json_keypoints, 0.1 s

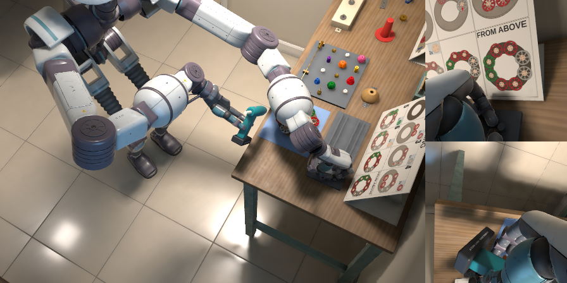R 657 101 176, 99 8 -11, -14 42 -90, 40, tips 29 49 154, 33 96 156, 5 122 153. L 987 234 6, 13 -11 -99, -66 -75 0, 4, tips 24 -39 133, 27 -72 135, 8 -54 82. Base. Camera 1204 -448 1476, -39 29 -88, 70 71 -8
{"right": {"points": [538.3, 90.9, 189.8, 661.3, 87.9, 202.8, 652.9, 113.3, 149.2], "thumb": [29.5, 48.7, 153.7], "index": [33.1, 96.5, 155.5], "middle": [4.8, 121.5, 153.3]}, "left": {"points": [971.5, 247.2, 124.6, 979.4, 225.2, 6.3, 994.9, 243.0, 6.4], "thumb": [24.2, -38.9, 132.6], "index": [26.9, -72.2, 135.0], "middle": [8.4, -53.7, 81.6]}, "base": [0.0, 0.0, 0.000]}

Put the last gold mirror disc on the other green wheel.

{"right": {"points": [538.5, 90.9, 190.2, 660.4, 91.1, 196.7, 654.1, 110.3, 156.2], "thumb": [34.3, 71.3, 144.9], "index": [30.6, 72.8, 150.9], "middle": [4.8, 121.9, 153.7]}, "left": {"points": [964.0, 253.8, 139.6, 972.7, 233.0, 21.3, 986.1, 247.9, 21.4], "thumb": [25.2, -45.9, 130.6], "index": [27.9, -66.2, 132.0], "middle": [8.4, -54.7, 79.6]}}
